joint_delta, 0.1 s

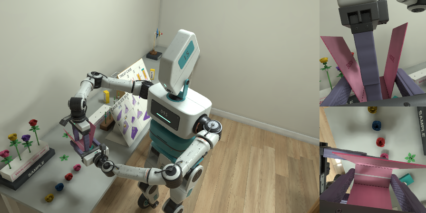R joints 102 44 -92 90 -81 97 46, 501 -240 242, 0 0 -100, 0 -100 0, 88. L joints 75 7 -94 68 8 29 -113, 501 -253 265, 0 -100 -1, -100 0 0, 80. Torso joints 388. Base. Camera 934 648 1175, -62 -54 -57, -70 70 10

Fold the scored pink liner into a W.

R500500500500500500500497 L499499501499500501499473 B500500500
